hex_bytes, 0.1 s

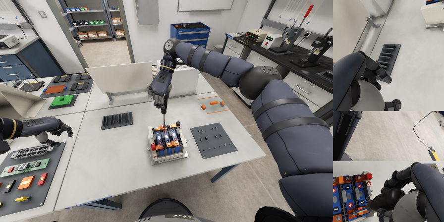R -12 371 384, 0 100 0, -48 0 -88, 23, tips 15 27 124, 24 65 125, 6 66 125, -10 40 62, -21 39 56. L -417 432 239, 0 100 0, -53 0 -85, 19, tips 15 -23 125, 16 -70 125, 6 -43 74, -10 -40 66, -21 -39 59. Base. Camera 674, 0 74 67, 100 0 0

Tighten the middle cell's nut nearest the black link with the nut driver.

7FE7FB801807807AC7E988008008008008008008008008008017FF7EA800800800800800800800800800CE6800800800800800800800800800800800800800800800800800800
